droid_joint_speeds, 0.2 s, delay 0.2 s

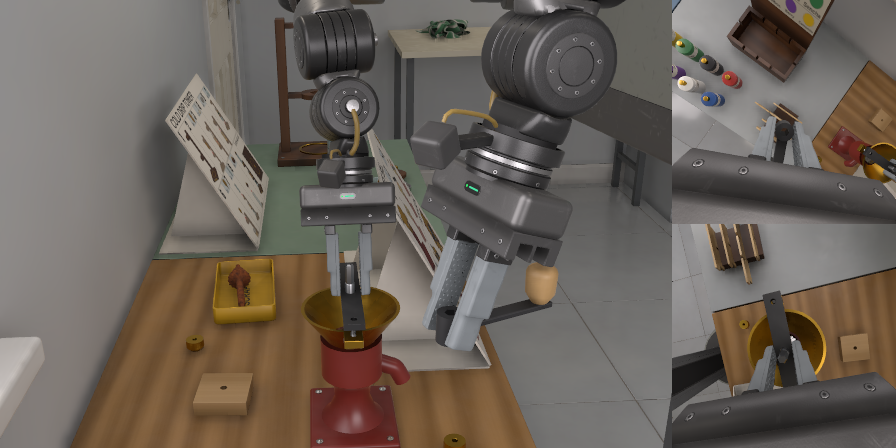R joints 93 17 -107 109 -55 -7 -79, 474 -27 195, 6 32 -94, 98 -20 0, 24. L joints 124 40 -124 133 -68 -9 9, 478 296 317, 35 7 -94, 19 -98 0, 23. Torso joints 776. Base. Camera 683 793 618, -21 -90 -38, -97 24 -3

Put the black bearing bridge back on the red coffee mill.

[-0.05, -0.01, -0.02, -0.03, 0.03, -0.04, -0.04, 1.00, 0.00, 0.00, 0.00, 0.00, 0.00, 0.00, 0.00, 1.00, 0.000, 0.000, 0.000, 0.00]
